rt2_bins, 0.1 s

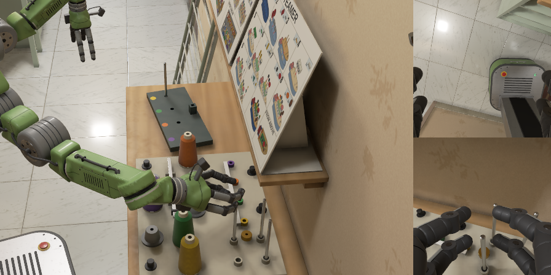R 579 -627 191, 91 8 -41, 8 -100 -1, 23, tips 18 -19 147, 18 19 147, -18 19 146, -18 -20 146. L 427 308 127, 0 0 -100, 0 -100 0, 126, tips 18 74 147, 18 -74 147, -18 -74 147, -18 74 147. Base. Camera 123 -1537 1144, 31 73 -61, 92 -38 1

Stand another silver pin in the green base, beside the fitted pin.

0 130 129 126 128 128 128 210 128 128 128 128 128 128 128 128 128 128 128 128 128 128 128 128 128 128 0 128 128 128 128 128 128 128 128 128 128 128 128 128 128 128
